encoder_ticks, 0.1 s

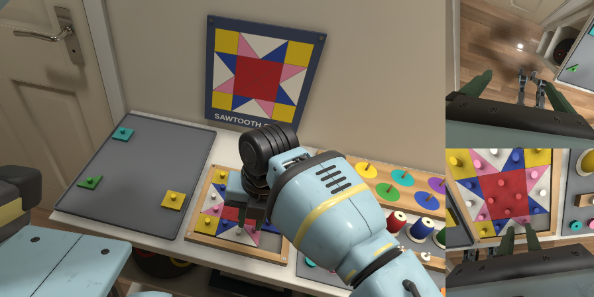R joints 101 91 -67 128 91 -90 38, 365 -422 54, 0 1 -100, -1 -100 -1, 23. L joints 145 50 -82 115 115 -106 70, 421 223 241, 0 0 -100, 0 -100 0, 110. Torso joints 325. Camera 29 -382 579, 71 6 -70, 14 -99 6
3193,3082,1281,3506,3083,1021,2476,23,3703,2615,1111,3357,3355,844,2843,110,325

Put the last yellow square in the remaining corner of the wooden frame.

3207,2994,1309,3521,3086,969,2573,23,3703,2616,1111,3357,3355,844,2842,110,325
